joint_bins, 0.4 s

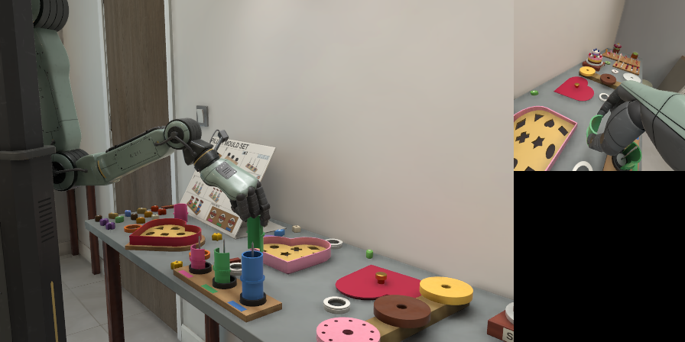R joints 94 3 111 -1 -70 38, 78 -548 954, 34 -23 -91, -55 -83 0, 23, tips 19 27 148, 20 85 150, 8 53 80, -13 50 71. Torso joints 745. Base. Camera -990 -809 1262, 96 23 -17, 23 -97 -1

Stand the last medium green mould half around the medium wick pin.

155 110 135 136 139 120 18 128 128 128 128 128 128 128 128 128 128 128 128 128 128 128 128
